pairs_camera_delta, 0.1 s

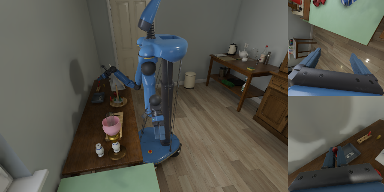R -497 -188 1579, -79 38 48, 28 -47 84, 13. L 94 243 842, 11 97 -21, -20 23 95, 94. Base. Camera 1668, -5 -86 -50

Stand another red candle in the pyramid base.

R: position x=+25 y=+29 z=-39 rotation rx=-0.3 ry=-5.3 rz=-3.9 grip=-5 | L: position x=+0 y=+0 z=+0 | base forward=+0 left=+0 turn_left=+0.0
